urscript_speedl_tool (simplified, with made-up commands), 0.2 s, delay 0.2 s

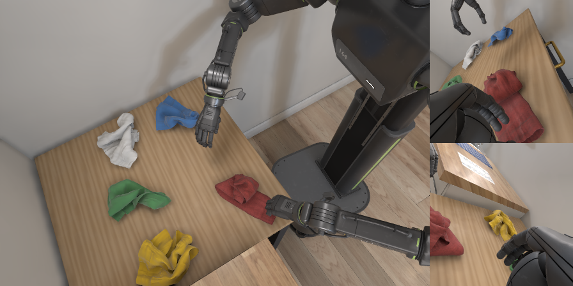R -81 834 482, -6 98 -17, -35 -18 -92, 49, tips 12 8 105, 18 70 106, 3 70 105, -11 71 102, -23 73 92. L 125 920 264, -7 100 5, 83 8 -55, 21, tips 12 -23 104, 18 -57 105, 3 -56 105, -10 -57 102, -23 -58 92. Base. Camera 1802, -8 87 48, 100 9 0

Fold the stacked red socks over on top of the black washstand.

right: speedl(in_tool([0.000, 0.000, 0.000, 0.00, 0.00, 0.00]), a=5)
right: rq_move(98)
right: set_thumb([0.000, 0.000, 0.000])
right: set_index([0.000, 0.000, 0.000])
right: set_middle([0.000, 0.000, 0.000])
right: set_ring([0.000, 0.000, 0.000])
right: set_little([0.000, 0.000, 0.000])
left: speedl(in_tool([-0.011, -0.009, 0.057, 0.07, 0.02, 0.00]), a=5)
left: rq_move(188)
left: set_thumb([0.000, 0.000, 0.000])
left: set_index([0.000, 0.000, 0.000])
left: set_middle([0.000, 0.000, 0.000])
left: set_ring([0.000, 0.000, 0.000])
left: set_little([0.000, 0.000, 0.000])
set_base([0.000, 0.000, 0.00])
